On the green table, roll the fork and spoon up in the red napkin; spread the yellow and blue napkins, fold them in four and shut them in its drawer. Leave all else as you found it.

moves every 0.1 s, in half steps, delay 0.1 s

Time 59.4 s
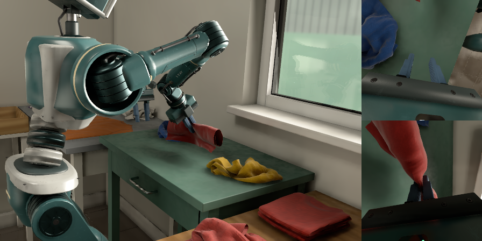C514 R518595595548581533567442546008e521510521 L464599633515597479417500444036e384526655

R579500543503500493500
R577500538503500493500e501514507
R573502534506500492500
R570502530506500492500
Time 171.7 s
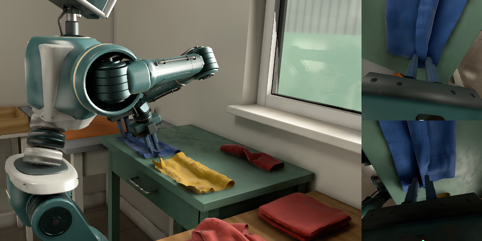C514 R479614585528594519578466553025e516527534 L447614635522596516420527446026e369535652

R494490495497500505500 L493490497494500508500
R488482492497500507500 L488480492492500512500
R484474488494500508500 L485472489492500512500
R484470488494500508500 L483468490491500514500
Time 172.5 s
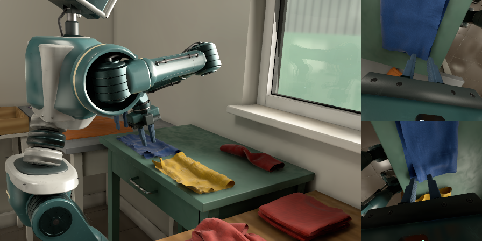C514 R475605582520597513582476552034e519523530 L443606632509599506419511442035e368533652

R523476489501532507500 L503484508497468501500
R531474486501532507500 L503484508497468501500
R539474483501530507500 L506484511498470499500
R546476482500530509500 L508486512498470499500
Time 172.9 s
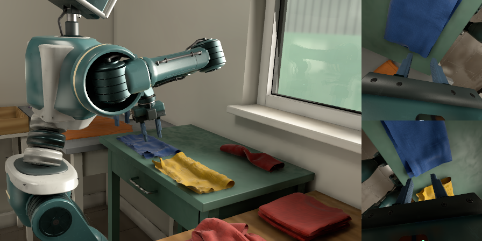C514 R480600579517598510593481532042e523520524 L443602634506600505434508425042e369532652

R549476479498530508500 L508488512497470501500
R552476478499530506500 L508488510496470500500
R553478476501530507500 L509488513496470500500
R553480476501530507500 L509490513497468501500
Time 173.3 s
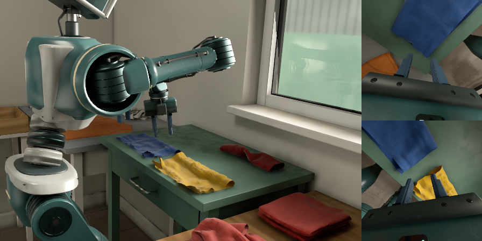C514 R491595575513599507598486511042e528519512 L445599636506600504452506412042e370532652

R552482478501530507500 L510492511497468501500
R549484479501530507500 L509496509497470501500
R544486481501530507500 L509498509498470499500
R539490483499530506500 L507498508498470499500
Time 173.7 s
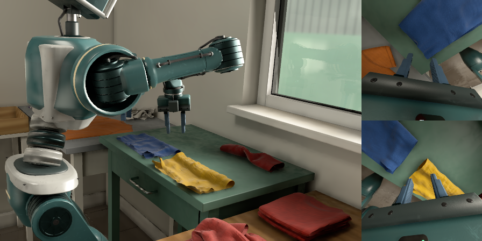C514 R501591570509599506599492489042e532519502 L447598639504600503473504404042e372531653

R536492484499526506500 L508498506497470501500
R534492485498524504500 L508500506497470501500
R534492485499524502500 L509500504497470501500e514490502
R533492486499524502500 L507500503497468501500
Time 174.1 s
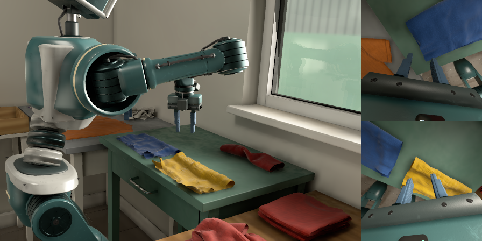C514 R509589567506600504595495471042e533519496 L449598640503600502495503400042e374530653

R533494486498524504500e503496479 L509500504499470502500
R533494486498524504500e501494483 L507500503499470502500
R531494486498524504500e501496483 L509500504499470502500
R528496487498524504500 L508500502497470501500
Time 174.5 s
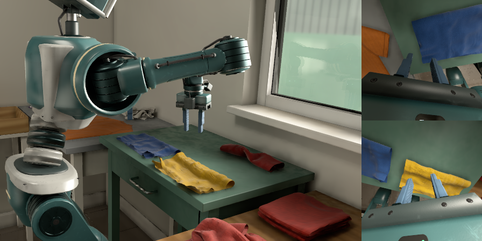C514 R515588564504600502589497454042e533518492 L451598641501600502518502402042e377529654

R528496487499524502500 L509500500497470501500
R528496487499524502500 L509500500500468500500
R527496488498524504500 L511500501500468500500
R525498489498524504500 L511500501497470501500
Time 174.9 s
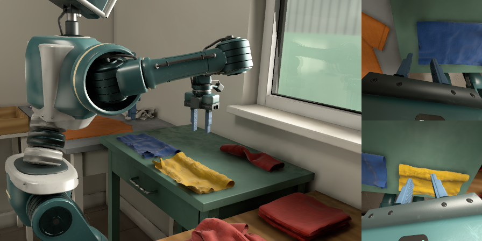C514 R521587561502600501580499439042e534518488 L452598641501600501539501408042e380528654

R525500489498524504500 L509500500497470501500
R519500491499518502500 L507500499499476502500
R510500493
R503500499500502500500
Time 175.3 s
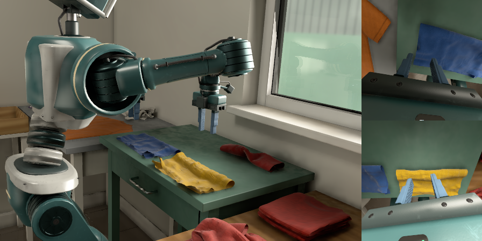C514 R526587560500600500570500428042e534519486 L454598641499600500556500417042e382528655

hold
hold
L498530495500500500496
L498560490
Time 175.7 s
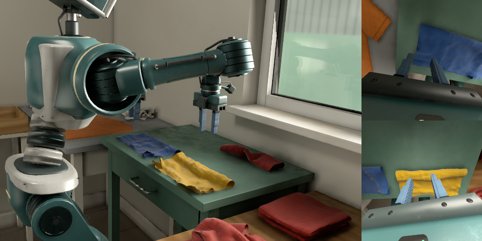C514 R526587560500600500570500428042e534519486 L454598641500600500556500417041e382529655

R500500500 L497570488
L498560490
L497550492
L498540495
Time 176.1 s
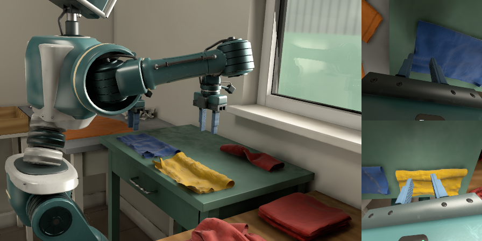C514 R526587560500600500570500428042e534519486 L454612638499600500556500417038e385533656

L500528496
L502520496
L501514498e506496501
L502512501
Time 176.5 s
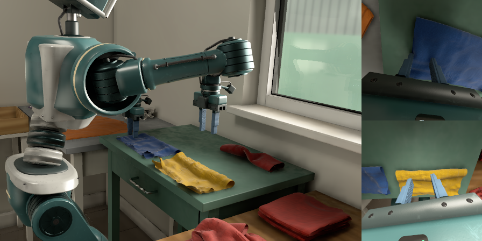C514 R526587560500600500570500428042e534519486 L454618637499600499556500417038e387534656

L502508501
L500506500
hold
R500500500
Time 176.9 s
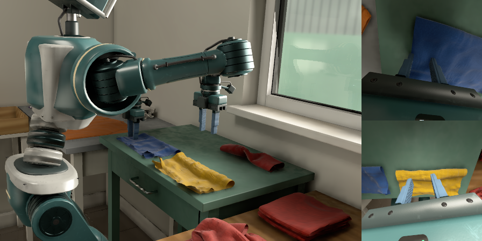C514 R526586559500600500570500428042e534519486 L454619637500600500556500417038e387534656

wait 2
L502506496500500500493
L503506495500500500490
L503504495
L503504495500500500493
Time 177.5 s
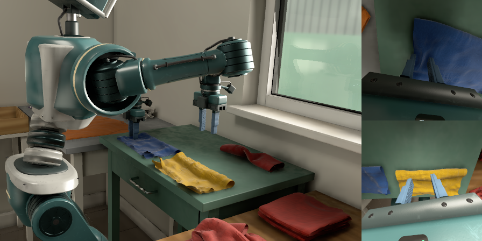C514 R526586559500600500570500428042e534519486 L454619637500600500556500417028e388534656

L503504495
L501504494498500499496
L501504494
L503504495499500502495
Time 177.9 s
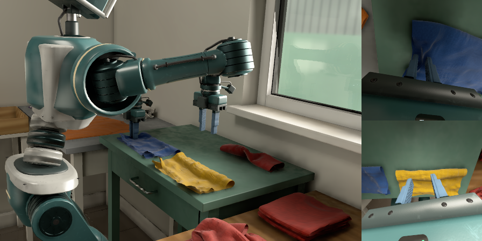C514 R526586559500600500570500428042e534519486 L455619636500600500556500417018e388534656

L503504493
L503504493500500500496
L503504495
L503504495498500499497
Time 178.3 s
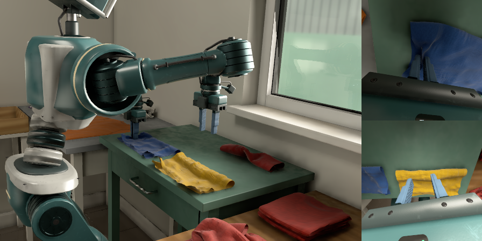C514 R526586559500600500570500428042e534519486 L456619635500600500556500417009e390534656

L503504495
L503504495499500502495
L503504495
L503504495
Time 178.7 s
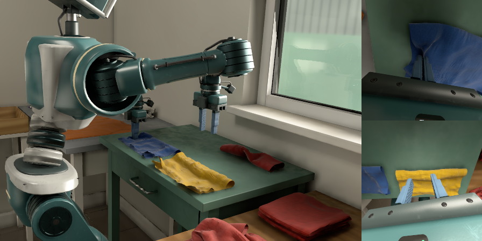C514 R526586559500600500570500428042e534519486 L456619634499600500556500417002e391534656

L501504494498500499500
hold
hold
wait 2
L502494496502500501500
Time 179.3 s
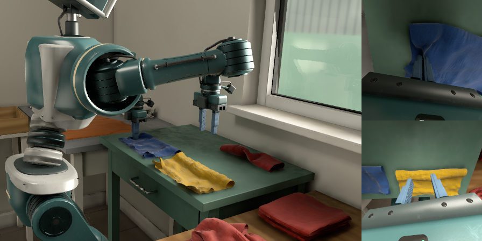C514 R526586559500600500570500428042e534519486 L457619633500600500556500417002e391534656

L503484493503500503500
L507476490503500503500
L508474488504500502500
L507474490505500503500
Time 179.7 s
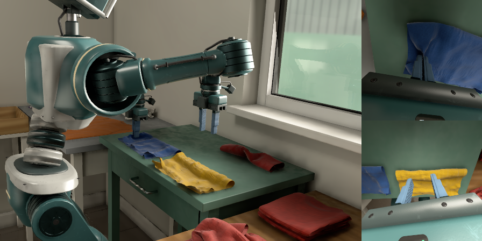C514 R526586559500600500570500428042e534519486 L458615632498600502556503417002e393532656

L506474492
L504484495501500503500
L501494498
L500500500
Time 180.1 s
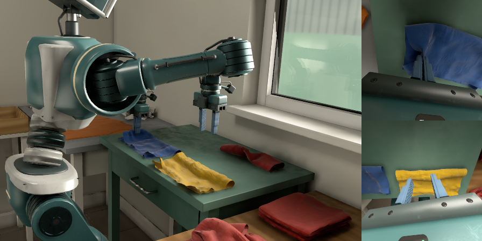C514 R526586559500600500570500428042e534519486 L459611631497600504556505417002e395531656

hold
L499502502
L495510506499500497500
L492518512497500497500
L490522511495500496500
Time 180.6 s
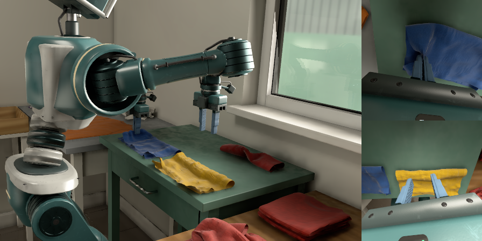C514 R526586559500600500570500428042e534519486 L458613632498600503556503417002e393532656

L493520510495500497500
L494520508496500498500
L497518505
L498516504
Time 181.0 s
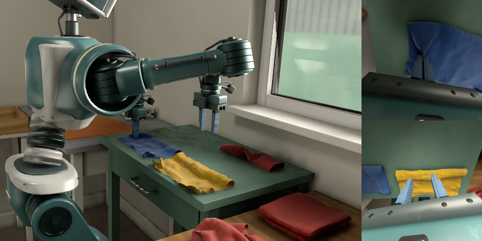C514 R526586559500600500570500428042e534519486 L457617633499600500556500417002e391534656

L499514502
hold
hold
hold
L497502503500500500510
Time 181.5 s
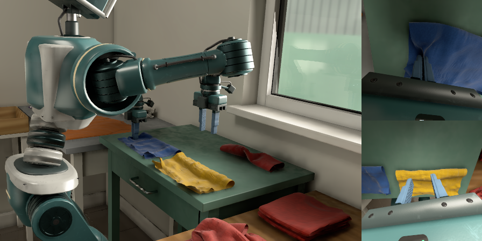C514 R526586559500600500570500428042e534519486 L457619634500600500556500417002e391534656

L495502506500500500513
L494502508
L494502508500500500508
L494502508
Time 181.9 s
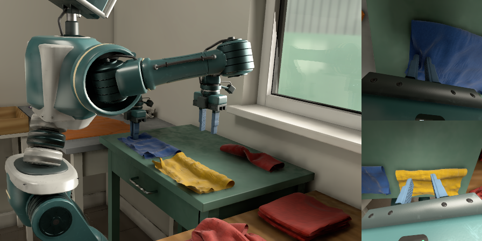C514 R526586559500600500570500428042e534519486 L456619635500600500556500417022e389534656

L494502508500500500508e494494499
L494502508
L494502508499500502508
L494502508
